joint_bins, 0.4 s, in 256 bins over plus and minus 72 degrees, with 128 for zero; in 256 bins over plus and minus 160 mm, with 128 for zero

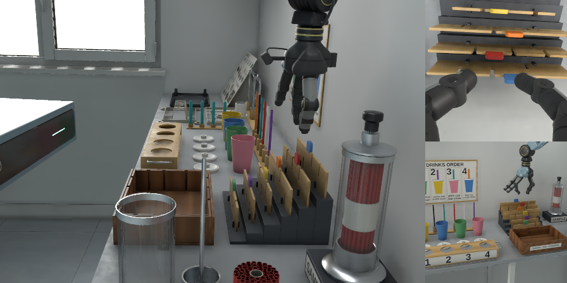R joints -23 36 17 95 -11 49 -55, 634 410 1094, 0 3 -100, -15 99 3, 45, tips 0 -35 176, 30 124 158, 0 33 178, -30 124 158. Torso joints 611. Camera 531 -606 1323, -9 96 -28, 99 11 3

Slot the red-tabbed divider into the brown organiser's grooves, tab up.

128 133 127 130 126 121 128 75 128 128 128 128 128 128 128 128 128 128 128 128 128
